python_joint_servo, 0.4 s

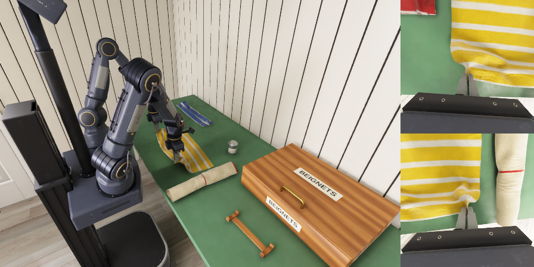R joints -26 31 -9 123 -26 36 43, 357 -117 95, 0 0 -100, -7 -100 0, 3. L joints -28 29 -26 122 -13 34 12, 376 185 95, 0 0 -100, -6 -100 0, 3. Torso joints 523. Base. Camera 14 -899 794, 44 71 -55, 85 -53 -1
right.servo_j([-0.447, 0.534, -0.159, 2.149, -0.448, 0.621, 0.757])
right.gripper.move(0.003)
left.servo_j([-0.480, 0.509, -0.462, 2.122, -0.233, 0.593, 0.203])
left.gripper.move(0.003)
torso.move(0.523)
base.move(0.000, 0.000, 0.000)

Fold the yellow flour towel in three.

right.servo_j([-0.400, 0.529, -0.128, 2.031, -0.400, 0.738, 0.672])
left.servo_j([-0.476, 0.515, -0.443, 2.005, -0.220, 0.709, 0.182])
